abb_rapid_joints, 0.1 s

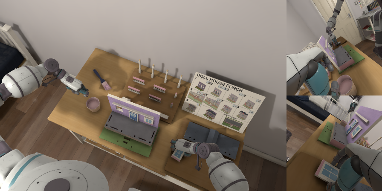R joints 41 75 -62 113 99 -41 -56, 456 -313 48, 1 3 -100, 26 96 3, 54, tips 21 20 153, 34 94 155, 9 95 154. L joints 73 71 -81 92 135 -66 -92, 564 361 174, -1 -26 -97, 5 96 -26, 19, tips 24 -30 133, 26 -86 135, 9 -54 93. Torso joints 553. Base. Camera 79 -208 1441, 42 15 -89, 32 -95 0
T_ROB_R: MoveAbsJ [41.1,75.2,-61.9,113.1,98.6,-40.7,-56.3], vmax, fine, tool0;
T_ROB_R: g_MoveTo 54.0;
T_ROB_R: Set_thumb [21.4,20.1,153.4];
T_ROB_R: Set_index [34.0,94.2,154.6];
T_ROB_R: Set_middle [9.4,94.8,154.3];
T_ROB_L: MoveAbsJ [73.4,71.0,-80.7,92.2,135.5,-65.6,-91.7], vmax, fine, tool0;
T_ROB_L: g_MoveTo 19.2;
T_ROB_L: Set_thumb [24.2,-30.4,133.4];
T_ROB_L: Set_index [25.5,-85.9,135.2];
T_ROB_L: Set_middle [8.5,-54.0,92.6];
Set_torso [553.4];
Set_base [0.0,0.0,0.0];

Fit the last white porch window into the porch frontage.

T_ROB_R: MoveAbsJ [41.5,75.8,-61.4,114.0,98.8,-41.2,-55.6], vmax, fine, tool0;
T_ROB_R: g_MoveTo 38.7;
T_ROB_R: Set_thumb [21.7,29.1,152.5];
T_ROB_R: Set_index [33.3,89.0,154.4];
T_ROB_R: Set_middle [8.8,90.4,153.4];
T_ROB_L: g_MoveTo 19.5;
T_ROB_L: Set_thumb [23.9,-30.3,133.3];
T_ROB_L: Set_index [25.1,-86.2,134.9];
T_ROB_L: Set_middle [8.6,-54.0,92.7];
